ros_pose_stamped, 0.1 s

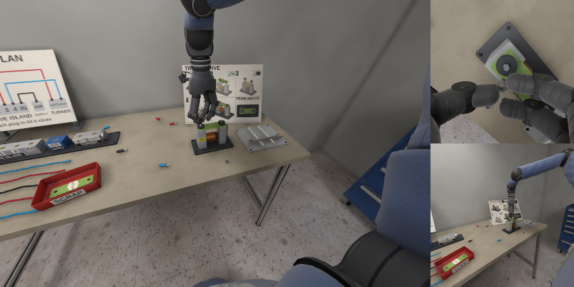R 613 -99 147, -1 0 -100, 73 -68 -1, 3, tips 0 -15 159, 15 13 161, -15 8 159. Base. Head -14 40. Camera 137 -24 433, 74 -19 -65, -24 -97 0
pose: {position: {x: 0.6132, y: -0.0988, z: 0.1474}, orientation: {x: -0.917, y: -0.398, z: 0.003, w: 0.003}}
gripper: {position: 0.0029}
thumb: {thumb_x: 0.0000, thumb_y: -0.0148, thumb_z: 0.1588}
index: {index_x: 0.0152, index_y: 0.0131, index_z: 0.1608}
middle: {middle_x: -0.0152, middle_y: 0.0079, middle_z: 0.1589}
base: {forward: 0.0000, left: 0.0000, turn_left: 0.000}
head: {pan: -0.246, tilt: 0.697}

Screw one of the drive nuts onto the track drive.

pose: {position: {x: 0.6212, y: -0.0985, z: 0.1380}, orientation: {x: -0.897, y: -0.442, z: 0.000, w: 0.001}}
gripper: {position: 0.0000}
thumb: {thumb_x: 0.0000, thumb_y: -0.0114, thumb_z: 0.1568}
index: {index_x: 0.0152, index_y: 0.0088, index_z: 0.1590}
middle: {middle_x: -0.0152, middle_y: 0.0079, middle_z: 0.1590}
base: {forward: 0.0001, left: 0.0000, turn_left: 0.000}
